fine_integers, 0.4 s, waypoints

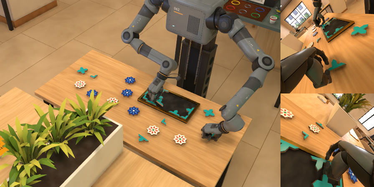R 417 14 47, 0 -2 -100, 99 -15 0, 0, tips 17 35 108, 25 55 109, 6 45 63, -13 42 57. L 464 399 23, 0 0 -100, -14 99 0, 6, tips 17 -30 108, 25 -62 109, 6 -44 75, -13 -40 67. Base. Camera 1612 747 1364, -60 -43 -67, -60 80 3
41688,1446,4674,23719,20411,-200,0,1722,3528,10755,2468,5533,10919,560,4494,6309,-1346,4188,5691,46443,39916,2275,2186,-31326,0,609,1678,-3023,10778,2530,-6186,10918,560,-4378,7477,-1312,-4048,6691,0,0,0

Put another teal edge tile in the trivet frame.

42769,5259,3858,23455,20790,-97,0,1836,4319,10360,2368,4831,10517,560,4497,6300,-1325,4114,5755,46467,39892,2328,2214,-31294,-36,600,1682,-3002,10781,2509,-6034,10915,560,-4412,7477,-1313,-3998,6658,-5,0,1
